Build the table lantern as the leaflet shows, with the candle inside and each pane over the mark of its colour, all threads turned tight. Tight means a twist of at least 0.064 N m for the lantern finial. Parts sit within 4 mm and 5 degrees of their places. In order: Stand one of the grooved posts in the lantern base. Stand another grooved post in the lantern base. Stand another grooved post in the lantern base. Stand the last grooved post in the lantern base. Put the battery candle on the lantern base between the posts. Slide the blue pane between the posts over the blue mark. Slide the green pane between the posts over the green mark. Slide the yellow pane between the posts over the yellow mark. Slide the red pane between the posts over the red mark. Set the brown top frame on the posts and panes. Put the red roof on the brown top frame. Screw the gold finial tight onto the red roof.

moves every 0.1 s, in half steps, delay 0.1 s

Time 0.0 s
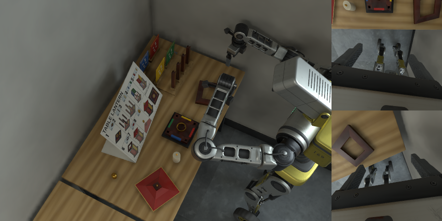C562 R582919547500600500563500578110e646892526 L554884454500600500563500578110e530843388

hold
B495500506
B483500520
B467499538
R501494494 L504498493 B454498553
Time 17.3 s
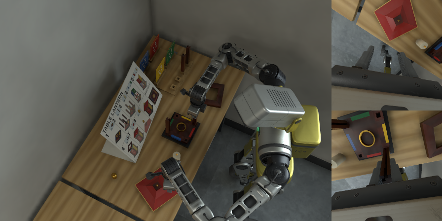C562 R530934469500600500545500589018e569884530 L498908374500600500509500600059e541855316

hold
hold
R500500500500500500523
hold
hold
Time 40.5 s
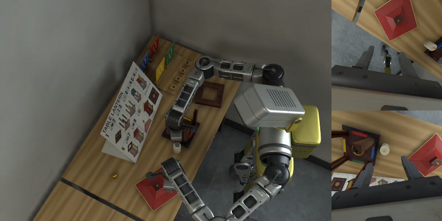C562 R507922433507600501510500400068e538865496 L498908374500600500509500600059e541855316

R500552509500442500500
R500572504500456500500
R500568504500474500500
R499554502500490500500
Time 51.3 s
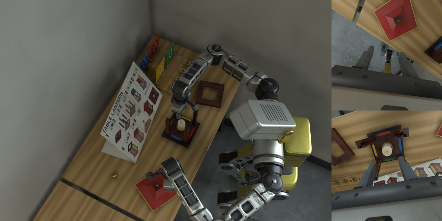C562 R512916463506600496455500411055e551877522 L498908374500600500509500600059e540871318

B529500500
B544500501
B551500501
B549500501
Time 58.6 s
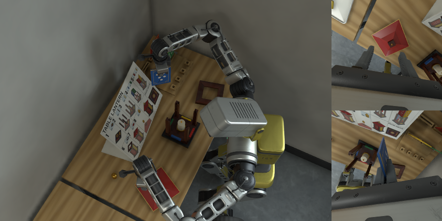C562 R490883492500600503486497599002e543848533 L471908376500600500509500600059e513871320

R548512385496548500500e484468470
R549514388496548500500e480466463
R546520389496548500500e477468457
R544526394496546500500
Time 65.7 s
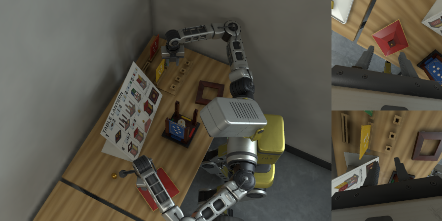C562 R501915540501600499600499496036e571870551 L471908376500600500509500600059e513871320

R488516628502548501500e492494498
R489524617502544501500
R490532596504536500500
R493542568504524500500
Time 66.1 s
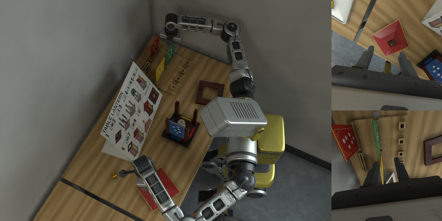C562 R499919565500600498593499463036e569869550 L471908376500600500509500600059e513871320

R494548535502512501500
R496544512502504501500
R499524502
hold
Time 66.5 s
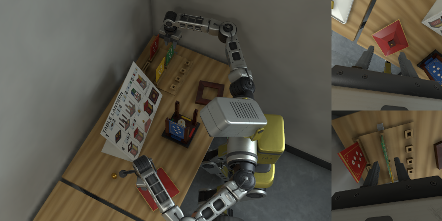C562 R499928572500600499589499455036e567871550 L471908376500600500509500600059e513871320

hold
hold
hold
R498522499502500505500
R498542499504500509500
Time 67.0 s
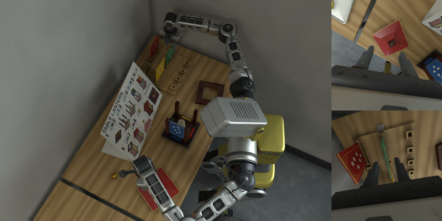C562 R499928572500600500590500455036e567871550 L471908376500600500509500600059e513871320

R499554502504500506500
R497552501503500504500
R497540501
R497526501e500510500
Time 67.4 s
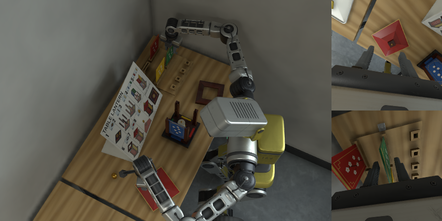C562 R498940572496600503589505455036e569874551 L471908376500600500509500600059e513871320

R499512502e500508500
R500504500e502506501
hold
R500500500500500500464
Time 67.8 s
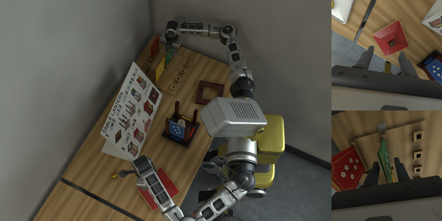C562 R498942572495600503589505456036e569875551 L471908376500600500509500600059e513871320

R500500500
hold
hold
hold
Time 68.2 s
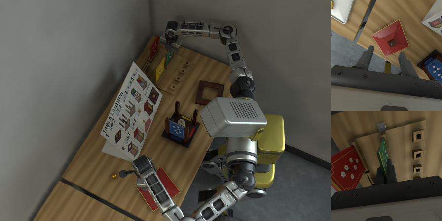C562 R498942572495600503589505456002e569876551 L471908376500600500509500600059e513871320

hold
R500480500
R501456498
R501430498
R503412499
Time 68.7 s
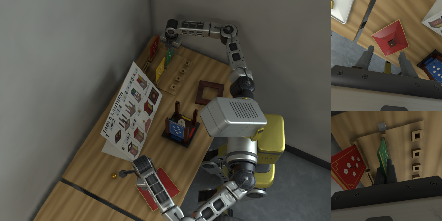C562 R498936572495600503589506456002e570875551 L471908376500600500509500600059e513871320

R501394498500498500500
R501384494500494500500
R501388489500490500500
R500404482499484497500e486470493
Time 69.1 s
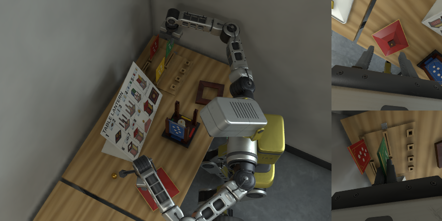C562 R498913571494600503591506458002e569871550 L471908376500600500509500600059e513871320

R499436466499470497500e494476495
R500464446500454500500
R502482425500434500500
R503486408499420497500
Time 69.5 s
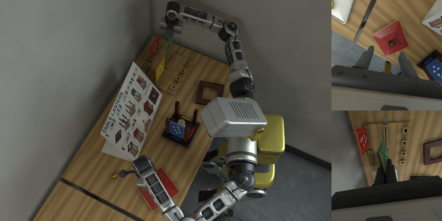C562 R498900562495600501599506484002e569868550 L471908376500600500509500600059e513871320

R504486397499412497500
R503486394499410497500
R502486396499408497500e485484495
R502486396501408498500e481478493
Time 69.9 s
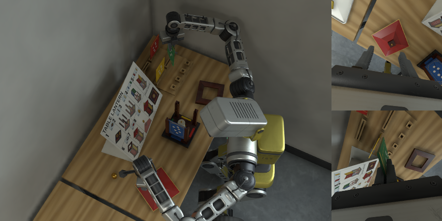C562 R499897540496600499588504547002e568866550 L471908376500600500509500600059e513871320

R502484396501410498500e478478491
R504484397499410497500e470474488
R502486396499410497500
R502486396500410500500
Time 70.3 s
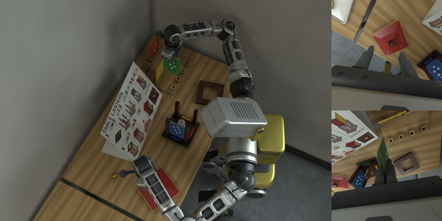C562 R500894518499600498539502592002e562861547 L471908376500600500509500600059e513871320

R502486398500410500500
R503484399500410500500
R503484399500408500500e449468468
R503488399500408500500e447466463
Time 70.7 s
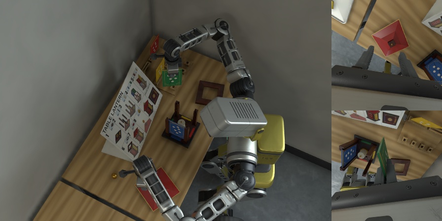C562 R500891496500600499473501596002e551855541 L471908376500600500509500600059e513871320

R503492399502412501500e444472459
R502500403502416501500e444478456
R502514420500428500500e453490463
R501528440497446501500e466500474
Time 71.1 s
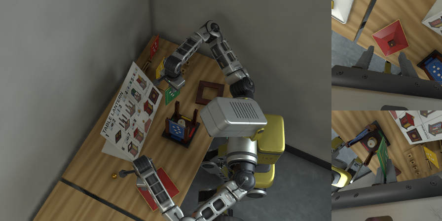C562 R501890475500600501420500560002e540850532 L471908376500600500509500600059e513871320

R500532469497470501500
R499528488
R500516500500500500500
hold
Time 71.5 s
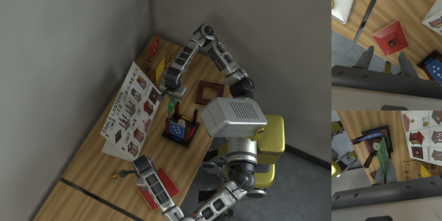C562 R501896469500600500410500544002e537852531 L471908376500600500509500600059e513871320

R500500500
R500500500
hold
R500502500
R498504499499500502500
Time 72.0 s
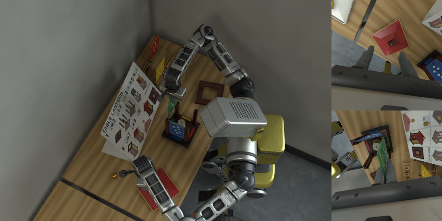C562 R501897469500600500410500544002e537852531 L471908376500600500509500600059e513871320

R498506499
R498508499
R500510500
R500510500
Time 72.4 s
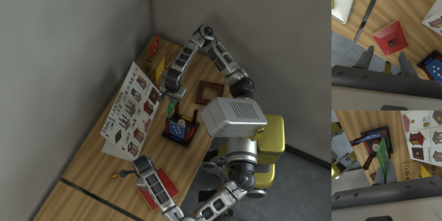C562 R501898469499600500410500544002e537853531 L471908376500600500509500600059e513871320

R499508502
R500508500
R500510500
R500508500
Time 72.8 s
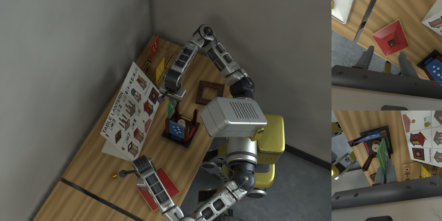C562 R501900469499600500410500544002e536854532 L471908376500600500509500600059e513871320

R500504500
hold
hold
R500520500
R500544500
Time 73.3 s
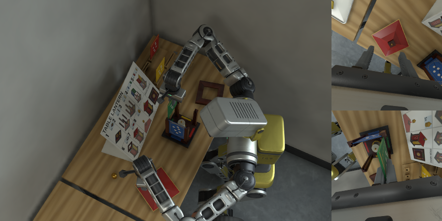C562 R501901469499600500410499544002e536854532 L471908376500600500509500600059e513871320

R500570500
R500586500
R500598500e488534501
R500598500e490532502
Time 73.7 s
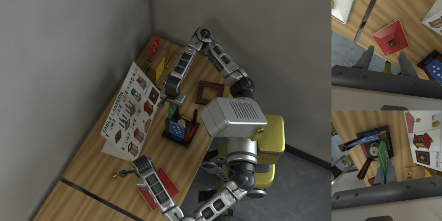C562 R501917469500600500410500544002e534862533 L471908376500600500509500600059e513871320

R500582500
R502560501
R500540500500500500500
R500524500
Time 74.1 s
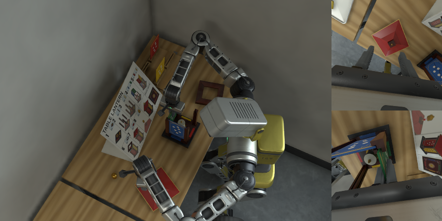C562 R501934469499600500410500544002e533867533 L471908376500600500509500600059e513871320

R500510500
R500502500
hold
hold
R500500500
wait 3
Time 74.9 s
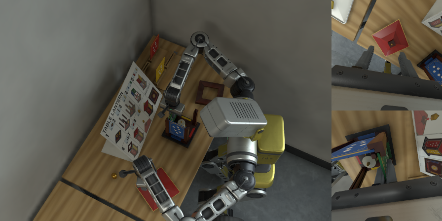C562 R501935469500600500410500544002e532868533 L471908376500600500509500600059e513871320

R500500500500500500526
hold
hold
hold
R500492500
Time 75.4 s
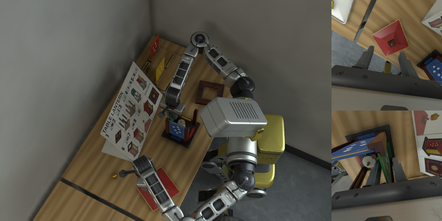C562 R501935469500600500410500544028e532868533 L471908376500600500509500600059e513871320

R500472500
R500446500
R500422500
R498416504
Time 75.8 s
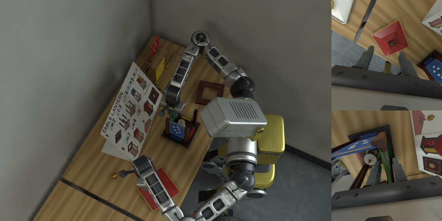C562 R501927469499600500410500544028e534864533 L471908376500600500509500600059e513871320

R496428516
R493448537501500498508
R486468564e539496529
R479484588e551506537
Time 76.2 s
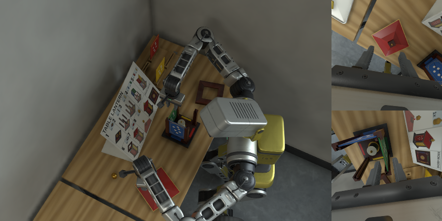C562 R500913474500600500410500544036e539861537 L471908376500600500509500600059e513871320

R477496600e553516537
R478502603
R477508605
R478510603
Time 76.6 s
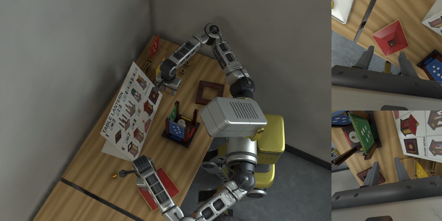C562 R495912496500600499410500544036e550865544 L471908376500600500509500600059e513871320

R477510605
R476508602
R476510602
R476514602e515502505
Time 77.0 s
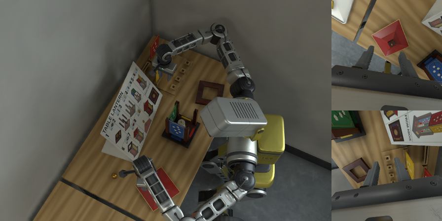C562 R490914518500600499410501544036e556869547 L471908376500600500509500600059e513871320

R478520603
R478524594
R482536576
R488544552
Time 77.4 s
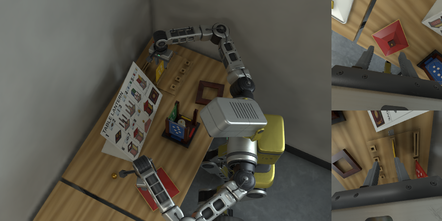C562 R485919539500600499410501544036e557870547 L471908376500600500509500600059e513871320

R494548526
R498542508
R500522500
R499506497
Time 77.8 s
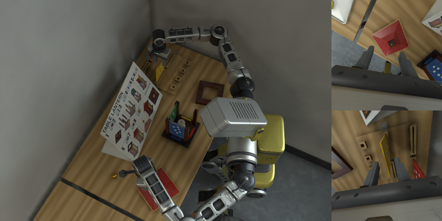C562 R484928544500600500410500544036e556873547 L471908376500600500509500600059e513871320

hold
hold
R501520498503500504500
R501540498504500506500
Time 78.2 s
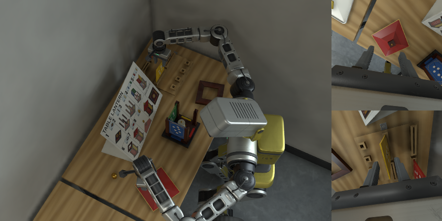C562 R484929544500600500410500544036e557873548 L471908376500600500509500600059e513871320

R502552501504500506500
R499550502502500505500
R499540502
R499526502
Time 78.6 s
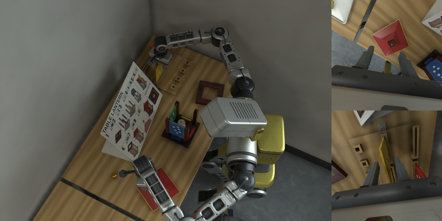C562 R484938544496600502410495544036e558876548 L471908376500600500509500600059e513871320

R498512499
hold
R500500500
R500500500500500500464
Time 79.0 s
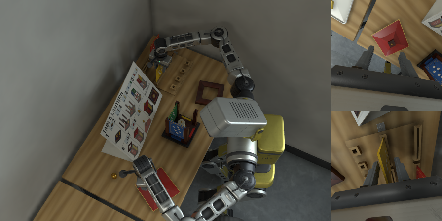C562 R484942544496600502411495544036e558876548 L471908376500600500509500600059e513871320

hold
hold
hold
hold
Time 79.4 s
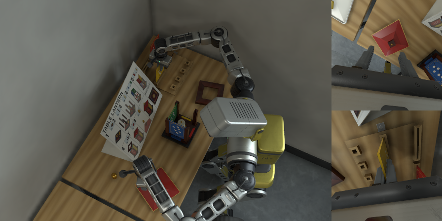C562 R484942544496600502411495544002e558876548 L471908376500600500509500600059e513871320

hold
R503480499
R504458497
R506444492500494500500
R510440480500486500500e513480502
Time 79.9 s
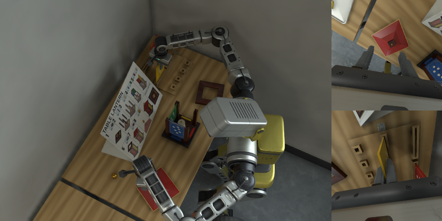C562 R485934543495600502410495543002e559875548 L471908376500600500509500600059e513871320

R523436453499470497500
R536434428499454497500
R544436412499444497500
R547438405499438497500
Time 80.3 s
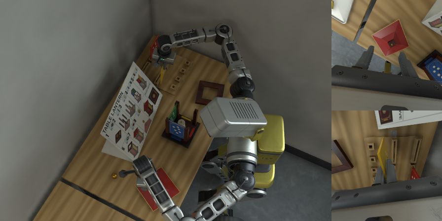C562 R491921530496600501401496514002e563872549 L471908376500600500509500600059e513871320

R548438403499436497500
R549438402499436497500
R549440402500434496500
R548440399502434496500e473464487
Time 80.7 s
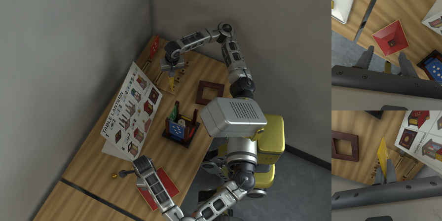C562 R502908509498600500406498467002e561869548 L471908376500600500509500600059e513871320

R548440399501436498500
R550442400499436497500
R549448402500434496500
R547458405501436498500
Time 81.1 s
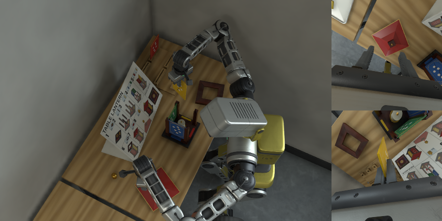C562 R512895488499600500431500428002e554860544 L471908376500600500509500600059e513871320

R539478421501448498500
R529498441499462497500e470476476
R515516465499478497500e483490489
R504524487e494502499
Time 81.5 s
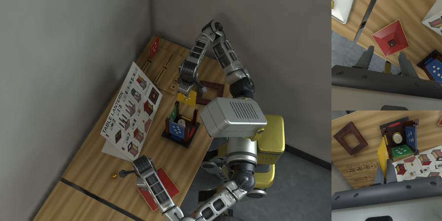C562 R519894475500600501455501411002e547855539 L471908376500600500509500600059e513871320

R499516497
R500506500
hold
hold
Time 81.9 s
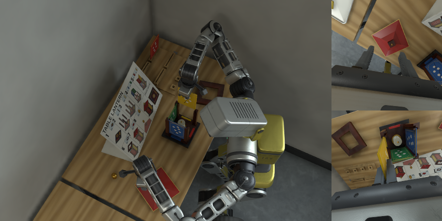C562 R519896475500600501456501410002e547855539 L471908376500600500509500600059e513871320

hold
R500500500497500501500
R500504500
R500506500
R500508500
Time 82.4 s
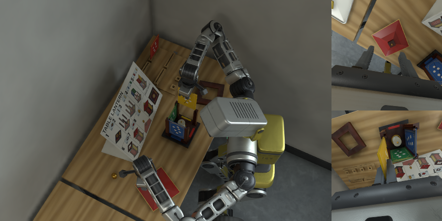C562 R519897475500600500456500410002e547856540 L471908376500600500509500600059e513871320

R500510500
R500510500
R500508500
R500508500
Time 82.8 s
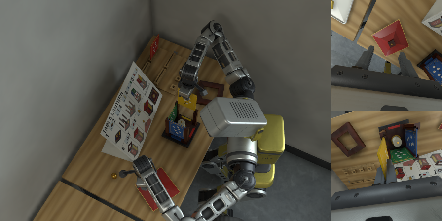C562 R519899475500600500456500410002e547857540 L471908376500600500509500600059e513871320

R502510501
R500508500
R500504500
hold
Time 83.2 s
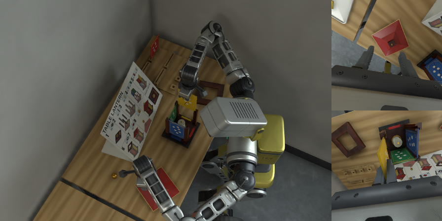C562 R519901475500600500456500410002e547858540 L471908376500600500509500600059e513871320

hold
R500520500
R500544500498498499500
R500570500
R500588500500500500500
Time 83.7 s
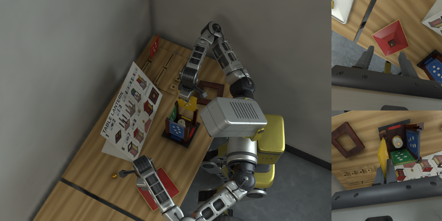C562 R519907475500600499456499410002e547862541 L471908376500600500509500600059e513871320

R500598500e494532504
R501598498
R501582498
R502562501
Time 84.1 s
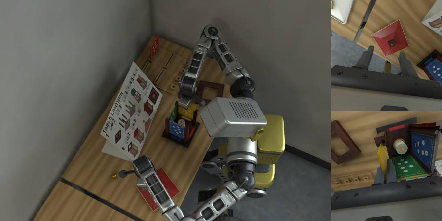C562 R519925475500600499456500410002e545867542 L471908376500600500509500600059e513871320

R500540500
R500524500
R500510500
hold
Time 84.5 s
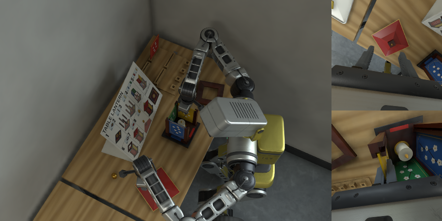C562 R519935475500600500456500410002e544872542 L471908376500600500509500600059e513871320

hold
R500500500500500500500
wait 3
R500500500500500500526
hold
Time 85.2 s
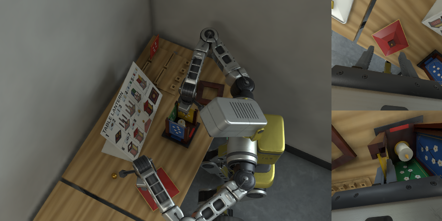C562 R519935475500600500456500410014e544872542 L471908376500600500509500600059e513871320

hold
hold
hold
R500482500
R500458500
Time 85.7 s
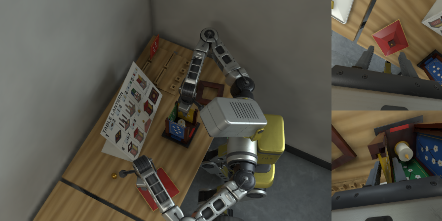C562 R519935475500600500456500410028e545871542 L471908376500600500509500600059e513871320

R500430500
R499412502
R494416513500504500500
R489436526500510500508
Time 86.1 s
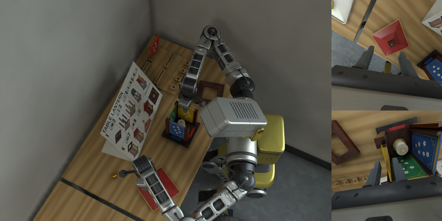C562 R519919475499600499456499410028e547866542 L471908376500600500509500600059e513871320

R477460556501524503500
R463476587504536504500e556506526
R455488607506544505500
R455498614506546505500
